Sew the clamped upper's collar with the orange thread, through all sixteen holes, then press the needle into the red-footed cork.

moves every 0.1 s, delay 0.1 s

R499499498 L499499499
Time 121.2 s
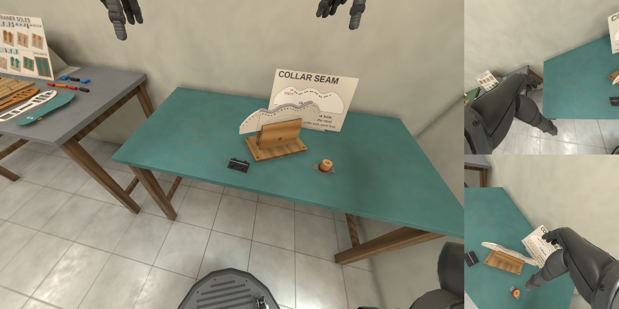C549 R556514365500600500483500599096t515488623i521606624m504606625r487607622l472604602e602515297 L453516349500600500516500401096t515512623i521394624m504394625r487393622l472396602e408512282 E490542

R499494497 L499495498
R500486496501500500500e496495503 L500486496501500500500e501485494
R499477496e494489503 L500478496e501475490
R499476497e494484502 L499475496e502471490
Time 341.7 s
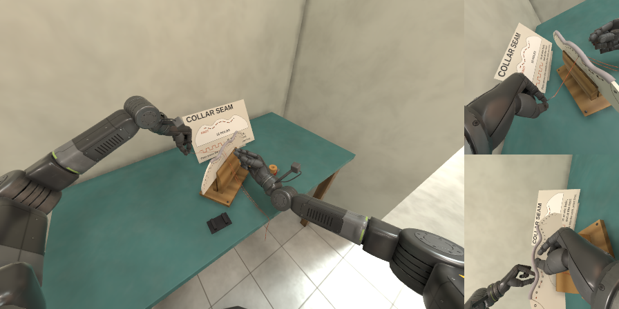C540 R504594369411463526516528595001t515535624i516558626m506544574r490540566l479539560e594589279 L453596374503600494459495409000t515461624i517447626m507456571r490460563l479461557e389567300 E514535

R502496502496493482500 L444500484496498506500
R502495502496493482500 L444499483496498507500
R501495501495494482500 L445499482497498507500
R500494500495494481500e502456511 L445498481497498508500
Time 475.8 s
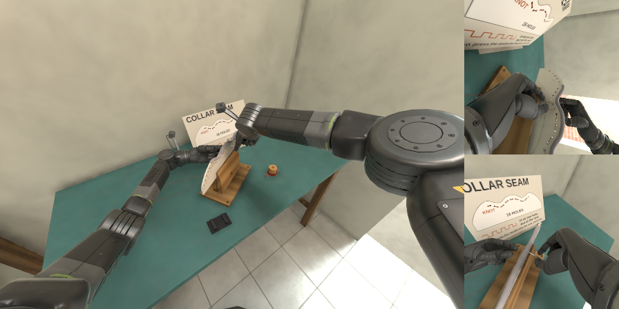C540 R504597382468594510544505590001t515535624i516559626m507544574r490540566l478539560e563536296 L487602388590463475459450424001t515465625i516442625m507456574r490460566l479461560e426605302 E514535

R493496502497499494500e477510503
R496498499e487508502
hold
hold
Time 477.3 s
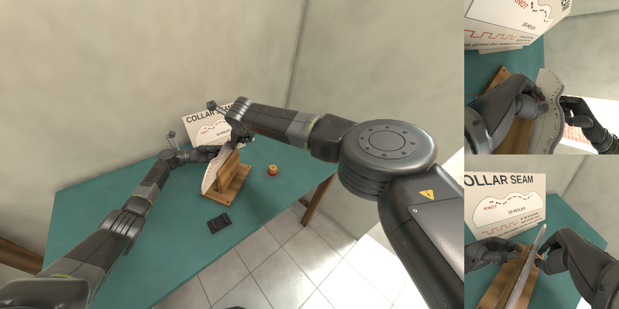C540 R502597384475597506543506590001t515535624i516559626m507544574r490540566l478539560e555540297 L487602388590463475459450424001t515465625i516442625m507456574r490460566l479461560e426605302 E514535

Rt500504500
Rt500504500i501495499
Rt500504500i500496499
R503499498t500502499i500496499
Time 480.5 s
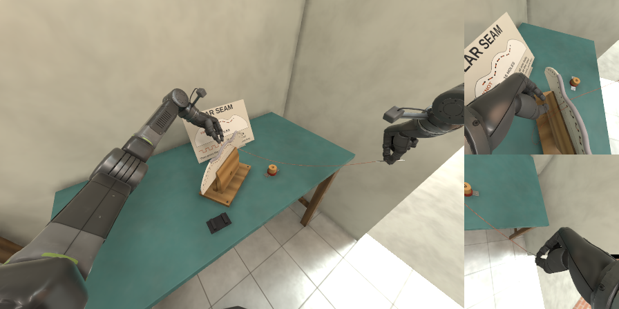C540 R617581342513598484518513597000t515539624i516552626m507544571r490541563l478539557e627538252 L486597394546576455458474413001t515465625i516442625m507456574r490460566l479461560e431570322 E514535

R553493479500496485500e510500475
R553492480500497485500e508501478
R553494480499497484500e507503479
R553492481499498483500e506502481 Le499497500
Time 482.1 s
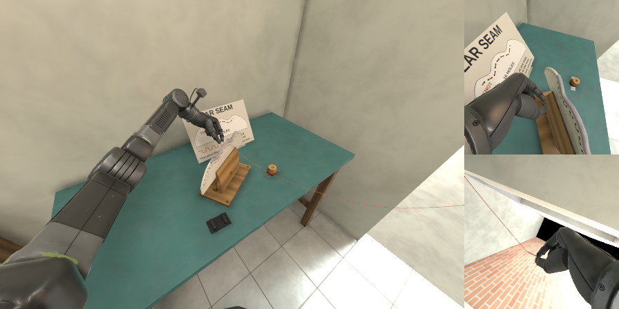C540 R703566311586541469526517595000t515539624i516552626m507544571r490541563l478539557e635543228 L486597395546576455458474413001t515465625i516442625m507456574r490460566l479461560e430569322 E514535

R544482473493503482500e500500497
R542480472494504483500e500500497
R538481472495504485500e501501497
R529484477496503489500
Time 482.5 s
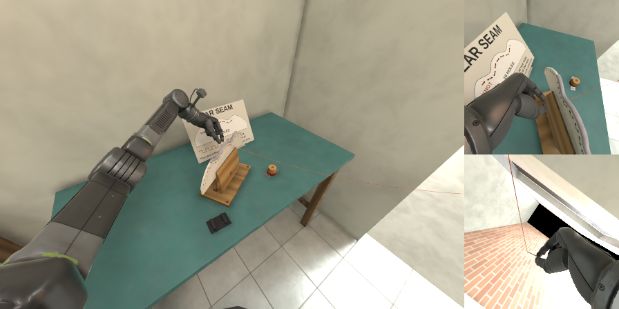C540 R721558300591517462535519592000t515539624i516552626m507544571r490541563l478539557e636543226 L486597395546576455458474413001t515465625i516442625m507456574r490460566l479461560e430569322 E514535

R521488482497502492500
R510493489
hold
R499498499
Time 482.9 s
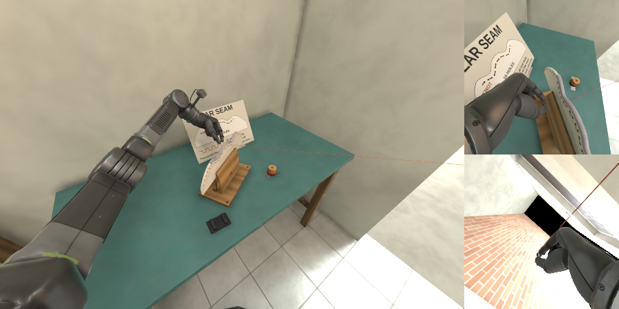C540 R729554294591507459539518590000t515539624i516552626m507544571r490541563l478539557e636544226 L486598395546576455458474413001t515465625i516442625m507456574r490460566l479461560e430569322 E514535

hold
hold
hold
R498498499
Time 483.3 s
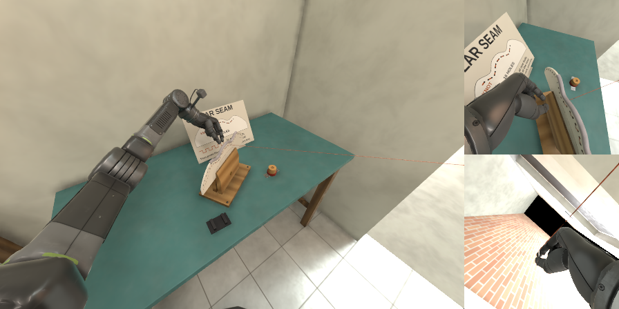C540 R729555294591507459539518590000t515539624i516552626m507544571r490541563l478539557e636544225 L486597395546576455458474413001t515465625i516442625m507456574r490460566l479461560e430569322 E514535

R496498499 L497499500
R496497499
hold
hold
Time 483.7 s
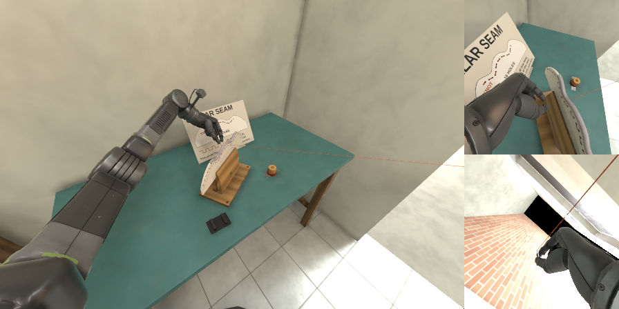C540 R729554294591507459539518590000t515539624i516552626m507544571r490541563l478539557e636544225 L485597395546576455458474413001t515465625i516442625m507456574r490460566l479461560e431569322 E514535

hold
hold
hold
Rt501503499m500500499
hold
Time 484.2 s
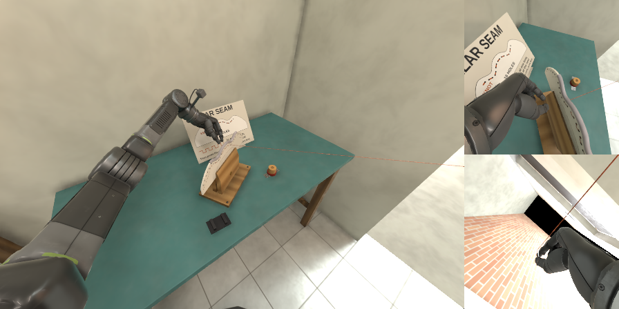C540 R729554294591507459539518590000t515539624i516552626m507544571r490541563l478539557e636544225 L485597395546576455458474413001t515465625i516442625m507456574r490460566l479461560e431569322 E514535

hold
hold
R492501504503500502500
R485504511507499505500
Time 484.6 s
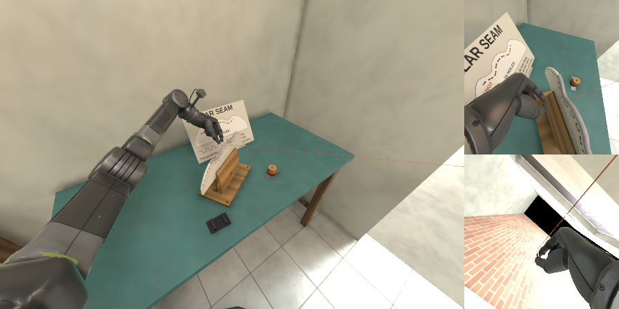C540 R729554294591507459539518590000t515539624i516552626m507544570r490541563l478539557e636544225 L485597395546576455458474413001t515465625i516442625m507456574r490460566l479461560e431569322 E514535

R477506518511498508500
R473507522513498511500
R469509524514499513500
R467510525514499514500
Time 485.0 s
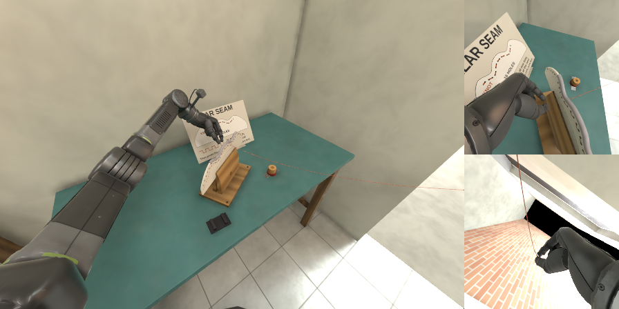C540 R721558300590521463536510593000t515539624i516552626m507544570r490541563l478539557e636544226 L485598395546576455458474413001t515465625i516442625m507456574r490460566l479461560e431569322 E514535

R466511525514499514500
R466511524514498514500e499497505 Le501500501
R465510524514498514500
R464509523514499514500
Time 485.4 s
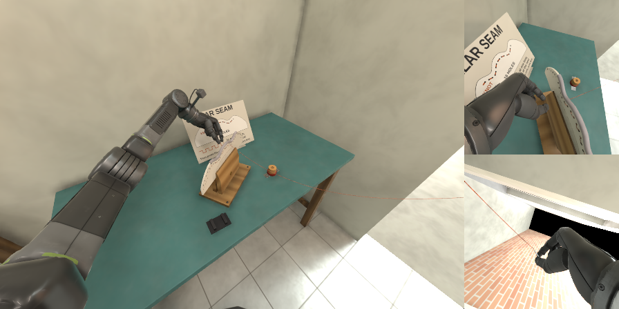C540 R708564311584545471533499594000t515539624i516552626m507544570r490541563l478539557e635543228 L485597395546576455458474413001t515465625i516442625m507456574r490460566l479461560e431569322 E514535

R463510524514499515500
R464511523513499516500
R464511523513499516500
R464510523513499516500
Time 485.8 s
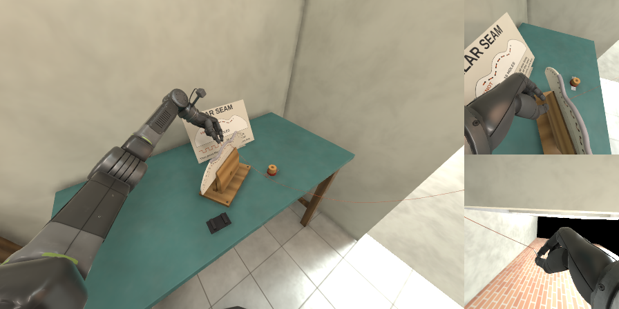C540 R694569321573566483533488594000t515539624i516552626m507544570r490541563l478539557e635543230 L485597395546576455458474413001t515465625i516442625m507456574r490460566l479461560e430569322 E514535

R464510523512499516500e499498509
R464510522511499516500
R463510522511499517500
R463511521511499517500
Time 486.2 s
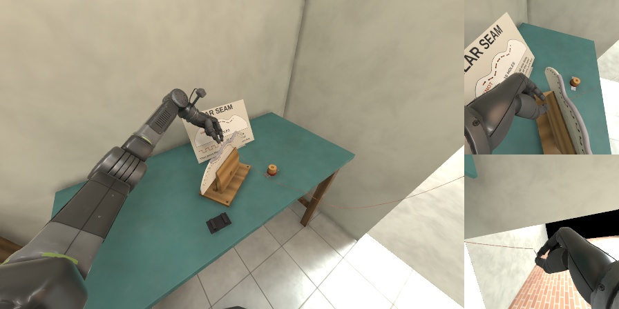C540 R679574331557582496536480591000t515539624i516552626m507544570r490541563l478539557e635543232 L485597395546576455458474413001t515465625i516442625m507456574r490460566l479461560e430569322 E514535

R463511521511499517500
R463510522511499517500
R464510521510500518500
R464509521509500518500
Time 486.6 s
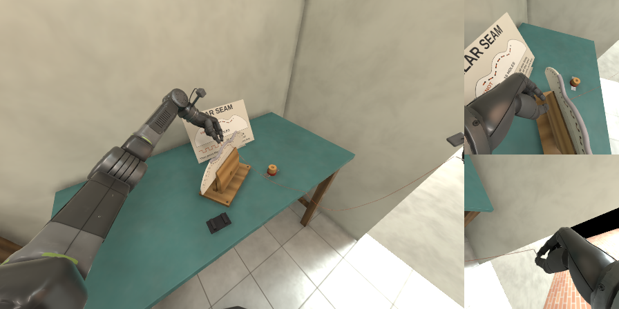C540 R664580341536593510540475588000t515539624i516552626m507544570r490541563l478539557e634545235 L485597395546576455458474413001t515465625i516442625m507456574r490460566l479461560e430569322 E514535

R463510521509500518500e497501510
R463509521509499518500
R464508519509499518500
R464509519508499519500
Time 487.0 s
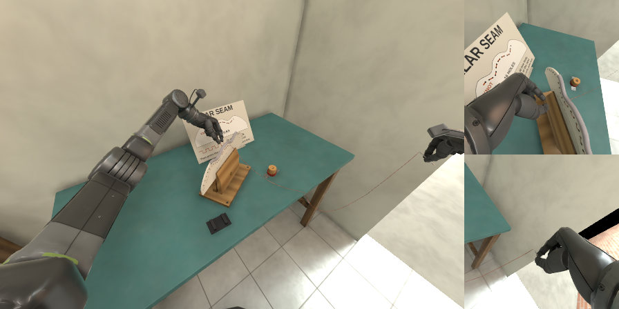C540 R649585350512597522546475585000t515539624i516552626m507544570r490541563l478539557e633547239 L485598395546576455458474413001t515465625i516442625m507456574r490460566l479461560e431569322 E514535

R464508519508500519500
R463508519508500519500
R462508519508500519500
R463508518507499519500
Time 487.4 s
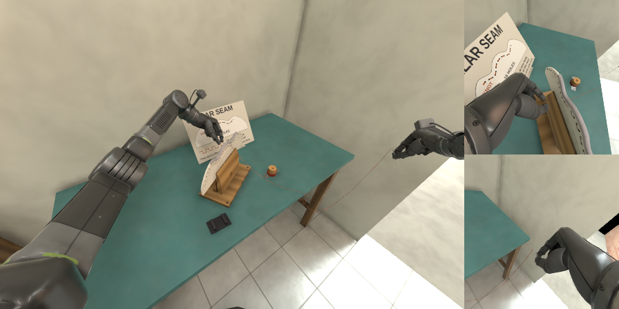C540 R633589358487594532552479583000t515539624i516552626m507544570r490541563l478539557e632550243 L485598395546576455458474413001t515465625i516442625m507456574r490460566l479461560e431569322 E514535

R464507518507499519500e495508514
R464507517506499519500e495508513
R463506517506499519500e494510515
R463507516506500519500e494513513
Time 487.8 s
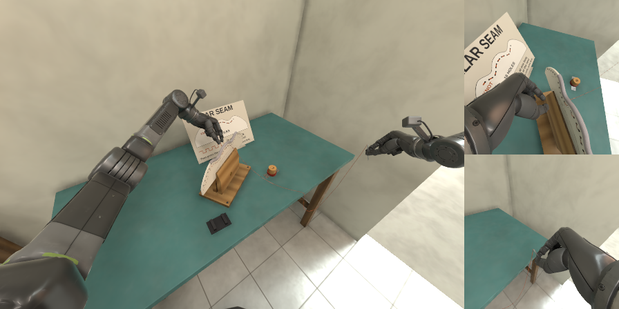C540 R618591366463584540556485582000t515539624i516552626m507544570r490541563l478539557e631554248 L486598395546576455458474413001t515465625i516442625m507456574r490460566l479461560e431569322 E514535

R462505516507500519500e493513514
R462507515506499519500
R462505515506499519500
R462506514506499519500
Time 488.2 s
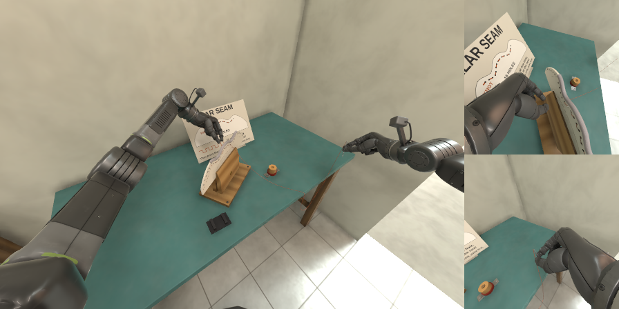C540 R602593373442567546558494581000t515539624i516552626m507544570r490541563l478539557e628558253 L485597395546576455458474413001t515465625i516442625m507456574r490460566l479461560e430569322 E514535

R462505513506499519500
R461506512506499519500
R461505511506499519500e487518515
R461505510506499520500e486518515
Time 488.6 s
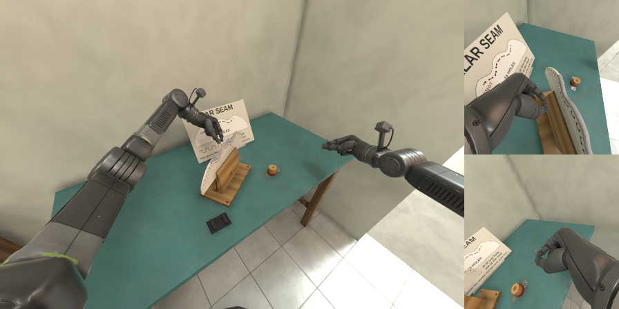C540 R587596379426546549557503582000t515539624i516552626m507544570r490541563l478539557e624566258 L485597395546576455458474413001t515465625i516442625m507456574r490460566l479461560e431569322 E514535

R461504509506500520500
R460504508505500519500
R459503507506500519500
R459503506506500519500
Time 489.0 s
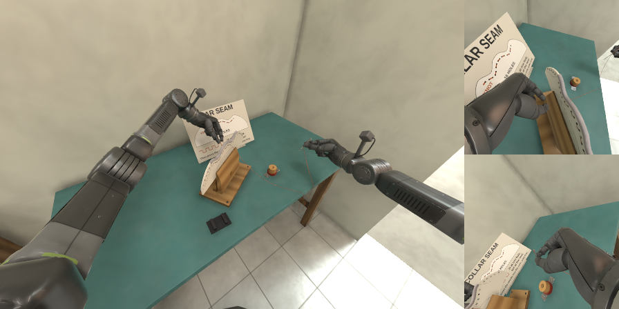C540 R571597383417521551554512583000t515539624i516552626m507544570r490541563l478539557e618575263 L485597395546576455458474413001t515465625i516442625m507456574r490460566l479461560e431569322 E514535

R458504504506500520500
R459502503506500520500e472530510
R460502501505501519500e472526510
R459501500505502519500
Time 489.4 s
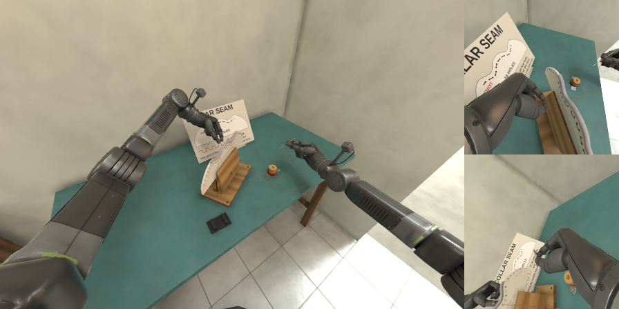C540 R555598386415494552550519585000t515539624i516552626m507544570r490541563l478539557e608589267 L485597395546576455458474413001t515465625i516442625m507456574r490460566l479461560e431569322 E514535

R459502499505502519500
R459501498505502520500
R459500496505503520500
R459500494504503520500
